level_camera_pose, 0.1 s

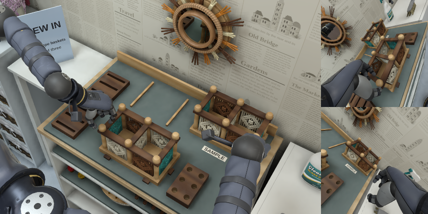R 237 915 585, 0 100 0, 47 0 88, 21, tips 15 22 125, 16 72 126, 6 43 74, -10 41 66, -21 39 60. L -169 965 755, -2 100 0, -92 -2 -40, 22, tips 15 -21 124, 15 -72 126, 6 -43 74, -10 -41 64, -22 -39 59. Base. Camera 1931, 1 76 65, 100 -1 0
R559729396500600500547500588021t500500500i500500500m500500500r500500500l500500500 L458741439498600500408498460022t500500500i500500500m500500500r500500500l500500500 B500500500

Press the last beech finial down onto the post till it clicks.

Ri500499500r500500499 L461739440499600500408499460022r500500501l501500501
